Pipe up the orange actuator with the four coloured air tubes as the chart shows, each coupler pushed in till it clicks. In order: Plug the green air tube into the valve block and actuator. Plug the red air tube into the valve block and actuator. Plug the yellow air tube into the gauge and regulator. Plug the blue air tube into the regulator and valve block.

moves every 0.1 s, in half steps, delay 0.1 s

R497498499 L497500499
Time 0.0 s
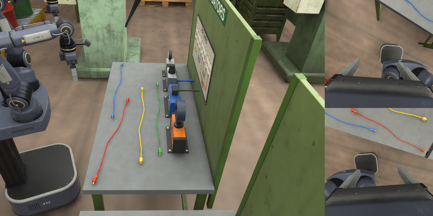C538 R400674530500600500538500408110e329624499 L341664667500600500539500408110e279620622

B503501498
B511504492
R501500502 B522508483
L504500505 B534512474
B544515467
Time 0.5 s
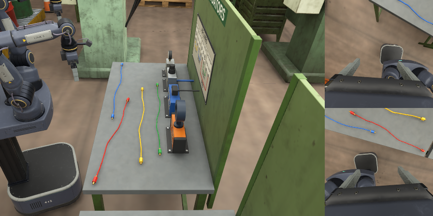C538 R403673530500600500535500406110e330624501 L349664670500600500535500406110e284620625

B552517462
L500500500 B559518457
B562519454
B563520453
B563520452
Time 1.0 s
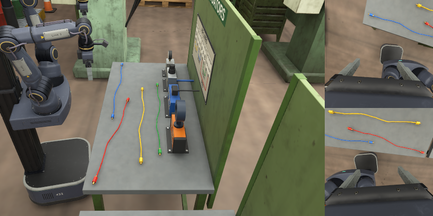C538 R421674534500600500521500402110e343624515 L389664680500600500521500402110e316620645

B560519455
B556518458
B549516464
B540514470
B530510478
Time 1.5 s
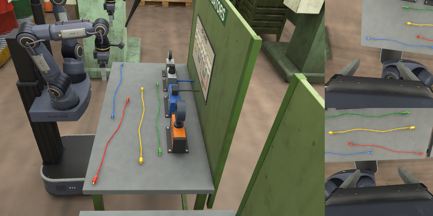C538 R439674535500600500506500400110e360624528 L429665684499600500506500400110e353620660

B519507485
B507502494
hold
hold
hold
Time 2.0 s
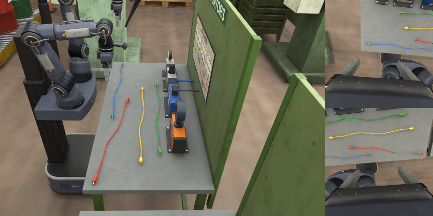C538 R442673534500600500502500400110e364624531 L438664683500600500502500400110e364620663

hold
hold
hold
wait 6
R496498500 L496498502
hold
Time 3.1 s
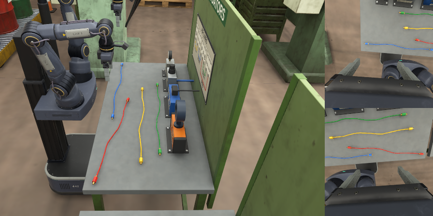C538 R442674534500600500502500400110e365624531 L438664683500600500502500400110e364620663

hold
hold
hold
Le494502521
Le492504537
L498500501e492506544
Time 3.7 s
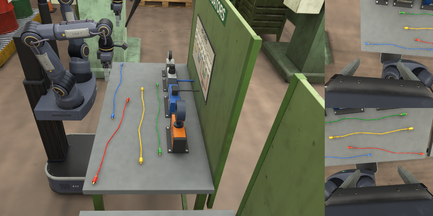C538 R442673534500600500502500400110e364624531 L438664683500600500502500400110e363620665

Le495508540
Le496508538
Le498506532
Le498506528
Le499506525
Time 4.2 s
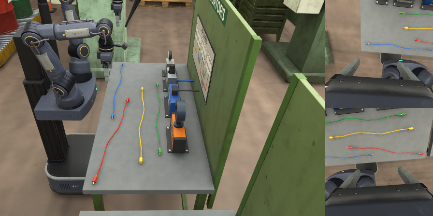C538 R442673534500600500502500400110e364624531 L438664683500600500502500400110e362622675

Le500506522
hold
Le500504518
hold
R502502499499504498460 L501504497499496498460e501504515
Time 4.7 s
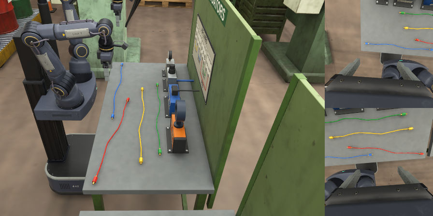C538 R442673534500600500502500400110e364624531 L438664683500600500502500400110e362623680

R510510493500514496460 L510512493500486496460
R520518486501526493460 L520522486501476493460
R530526479499532489500 L529530481503468492500
R538536473498536487460 L538540477502464490460
R546544466497538488460 L546552471502464490460
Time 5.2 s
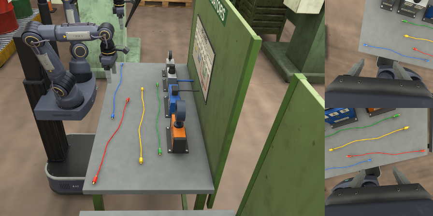C538 R447678530506600499483500401073e365624531 L443670680505600502522501402077e363624682

R552550461497538488460 L553560467502464490460
R560556455497538488500 L563568460504464489500
R566562448495536489500 L568572458504464489500
R568562447495536489500 L570572457505466491500
R569562446493536490500 L572574456505466491500
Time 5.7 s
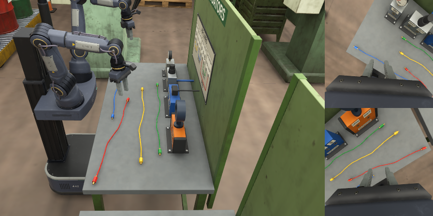C538 R463693519514599492450500413031e376625527 L459687670512599508552500415030e375625688

R569562446493536490500 L573574453506466490500
R571564445492536488500 L573576453506464490500
R569562446490536489500 L571574454507464492500
R567560445489536492500 L568572458507464492500
R570562443489536492500 L572572456507464492500
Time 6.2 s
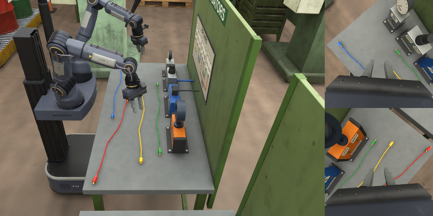C538 R481710504517597480425500434030e394630521 L478707658514597518576501436030e402632689

R569560444489536492500 L570570457507464492500
R564560449489538492500 L565570459508464494500
R555562453488538493500 L558570465511462495500
R545562460488538495500 L549570472511464495500
R536562469488538495500 L539568479509464496500
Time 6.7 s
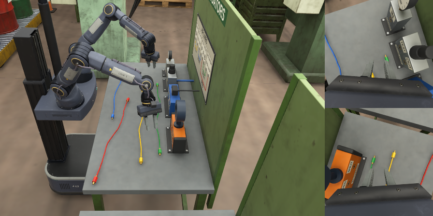C538 R498727490513593466407500463030e416641519 L496726647511595530593501464030e428644676

R529564473487538495500 L530568483509462496500
R522558481488536497500e561554510 L521562488510464497500
R510550488488534499500 L510552493510468497500
R503542492490528498500 L504542498508474498500
R499532498493516499500 L500534500504484498500
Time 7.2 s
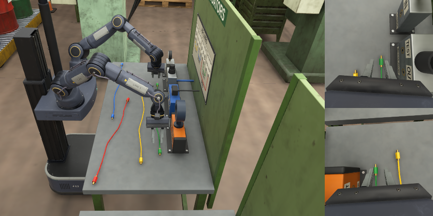C538 R504743485502589454400500496030e433654522 L502743643501591540600500496030e442657662

R497524499497508499500 L497526504502490499500
R496510502
R496500502500502500500
L498498501
hold
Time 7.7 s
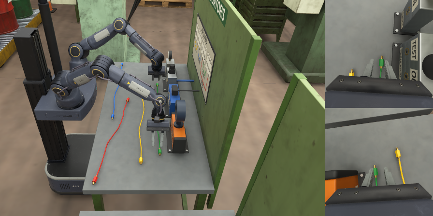C538 R504747484499588453400500502030e436658523 L502747643499591542600500502030e444660660

hold
hold
R499496503
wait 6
R510516502504496498494 L505518502
R519536502509494496500 L512536503502500499500e520534495
R519548502509494496500 L513548505
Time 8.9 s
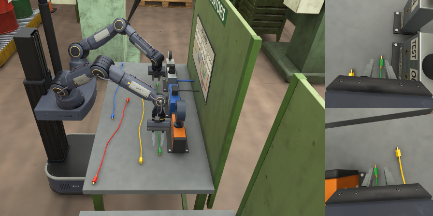C538 R505748484500588453400501501030e437659523 L503748643499591542600500502030e445661659

R510544502505496497500 L508544503
R502532504504498498500 L503532501500500500500
R498520501 L498520501
R496510502501500502500 L496510502
R496502502500500504500
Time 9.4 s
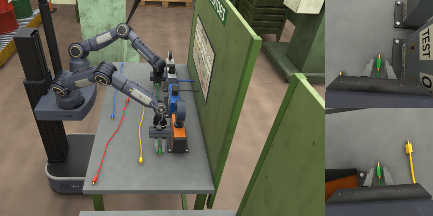C538 R508758484503591458400502498024e440664521 L505759643499590543600500502030e449668658

L499500503
hold
R498498501498500501500
R498498501498500501476 L499500503500500500470
hold
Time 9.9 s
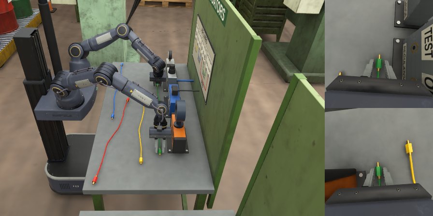C538 R508759484501591458400500498024e440666521 L505759644499590543600500502030e449668658

hold
hold
hold
hold
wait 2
R495466503 L491468500
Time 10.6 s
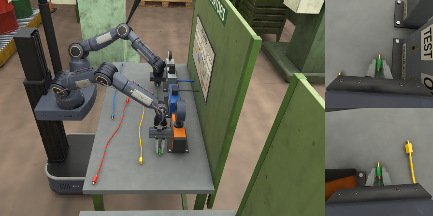C538 R508759484501591458400500498017e441666521 L505759644499590543600500502017e449668658

R492432502500498500500 L485432501500502500500
R490400503500490500500 L483400497499510498500
R489390505500482500500 L482392491500518500500e465444515
R494386510500474500500 L487388482500526500500
R495390513500468500500e450448493 L489392472500532500500
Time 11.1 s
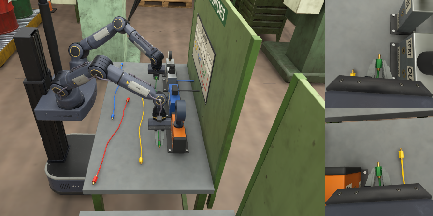C538 R506741485504591458400500491017e434655522 L502741643502591542600500495017e442657660

R495408518500464500500e452458492 L491408460500536500500
R495422522500460500500 L496424446501538502500
R499450530500460500500 L500448436501538502500
R499466534500462500500 L501466424500540500500
R498484537500462500500 L500484418499540498500
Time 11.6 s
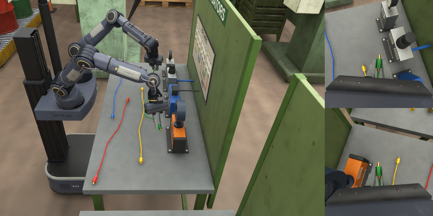C538 R506719490518591461409500459017e421643521 L501719630515591540593501463017e435648658

R496492538500462500500 L499496416499538498500
R497498539500462500500 L500500413500538500500e510514466
R497498539500462500500 L501500415500540500500
R498498541500460500500 L500498413498540501500
R497498539502460499500 L500498413497538499500
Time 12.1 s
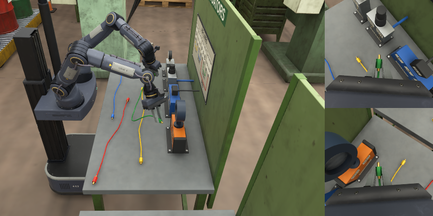C538 R506717499530590469428500430017e414639520 L502718608528590532574501433017e436649649

R497498539502460499500 L499498411499538498500
R495500540500462500500 L498502414500540500500
R495506540500462500500 L501508415500540500500
R497516539500462500500 L503516419497538499500e513532463
R500532536500460500500 L503534423497538499500e516536470
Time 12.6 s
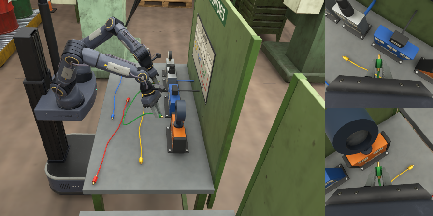C538 R505718509539590482458500409017e409637518 L502718584537591520546501411017e437654638

R501550533500460500500 L506550435500540500500
R502568528500460500500 L509568446500540500500
R506578522500464500500e528542466 L515578457497538499500
R514582515500472500500 L523582473497530499500
R520574510502480499500 L529574486500520500500
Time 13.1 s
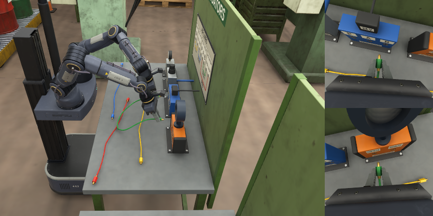C538 R507733517542591497493500400017e412643512 L504733567542591505512500401017e442664631

R523552506 L529554495500510500500
R520528504499496498500 L524530499
R511508504 L512508503
hold
L499498503
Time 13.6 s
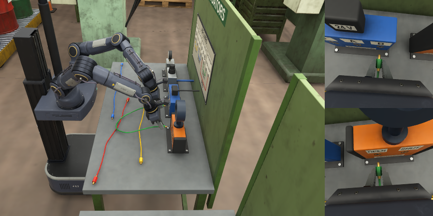C538 R512746518543590501502500400017e420651509 L511746565542591501502500400017e445673629

hold
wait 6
L497496504
hold
hold
hold
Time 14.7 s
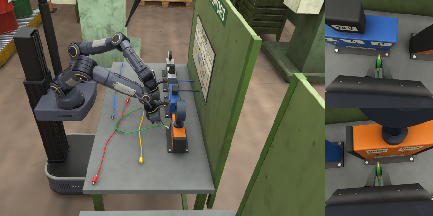C538 R512746518543590501502500400017e420651509 L511745565542591501502500400017e445673629

R510496502 L507498501500502500500
R519496502500498500500 L518496500
R521498503 L523496502
R521496501 L519496502
R519496502 L517498503
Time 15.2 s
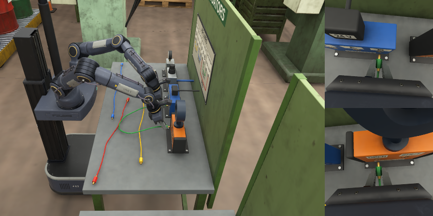C538 R516745518543590502503500400017e422654509 L515745565542591501501500400017e446675628

R517498503 L517498503
R517498503 L517498503
R517498503 L518496505
R521498501 L521496503499500498500
R523498502 L524496504
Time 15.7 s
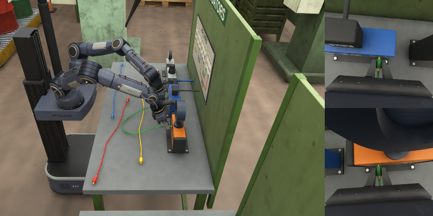C538 R520745518542591501503500400017e425656509 L519745565541591501501501400017e446679625

R525498501 L526498503
R525498501 L526498503
L521498503
L520498504
R512498501 L512498503
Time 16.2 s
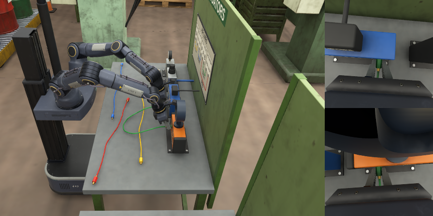C538 R521745518541591502503500400017e428658510 L520745565540592501501501400017e446682623

R504498503 L504498503
R496498502 L497498504
R492498502 L493496504
R492498502 L491496504
hold
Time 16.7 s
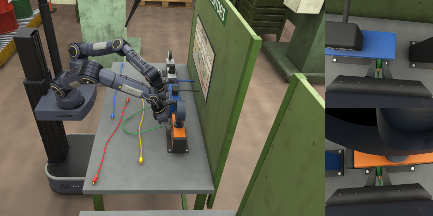C538 R521745518543590501503500400017e426657510 L520745565542591500501500400017e446679625

hold
L495496503500500500500 B500500500
hold
hold
hold
L496498502
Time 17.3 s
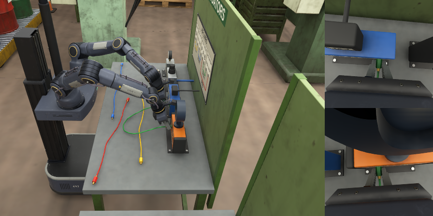C538 R521745518543590501503500400017e426656510 L520745565542591500501500400017e446678626

hold
hold
hold
R493496504499500503513 L496498502500500500513
hold
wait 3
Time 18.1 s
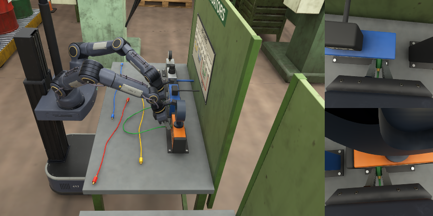C538 R521746518542591501503500400022e426656510 L520745565542591500501500400023e446679625

hold
L499498503
R489482501 L488480503
R475452499 L470452503
R458430492499508498500 L458430505500492500500
